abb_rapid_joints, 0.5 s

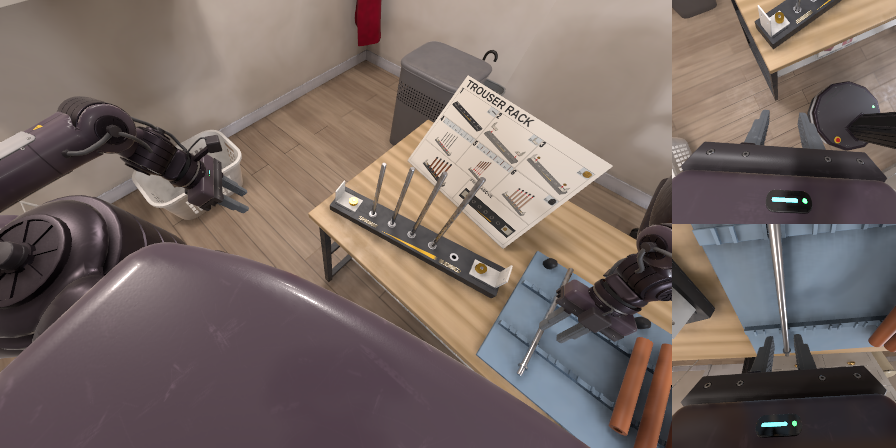R joints 89 44 -123 71 -77 25 126, 430 -343 78, -40 8 -91, -20 -98 0, 28. L joints 100 125 -108 124 -64 11 44, 301 415 190, 35 -36 -87, -71 -71 0, 41. Torso joints 723. Base. Head 31 60. Camera 111 35 697, 43 26 -87, 51 -86 0
T_ROB_R: MoveAbsJ [88.5,44.0,-122.5,71.2,-77.2,24.6,126.2], vmax, fine, tool0;
T_ROB_R: g_MoveTo 27.9;
T_ROB_L: MoveAbsJ [99.8,125.5,-108.2,124.1,-64.0,11.5,44.3], vmax, fine, tool0;
T_ROB_L: g_MoveTo 40.9;
Set_torso [723.4];
Set_base [0.0,0.0,0.0];
Set_head [30.9,60.0];

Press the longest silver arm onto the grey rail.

T_ROB_R: MoveAbsJ [86.7,42.3,-122.9,68.3,-76.8,25.5,124.9], vmax, fine, tool0;
T_ROB_L: MoveAbsJ [99.8,125.4,-108.2,124.1,-64.0,11.5,44.4], vmax, fine, tool0;
Set_base [-0.1,0.0,0.0];
